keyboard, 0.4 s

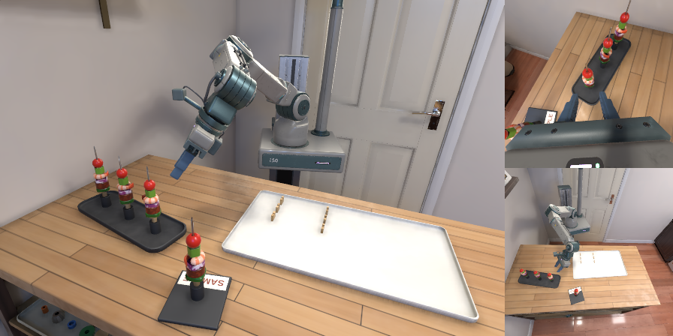R -161 286 599, -58 82 -3, -5 1 100, 40. Camera 471, 1 42 91, 100 -3 0

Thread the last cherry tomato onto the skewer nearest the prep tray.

> d24 r21 w1
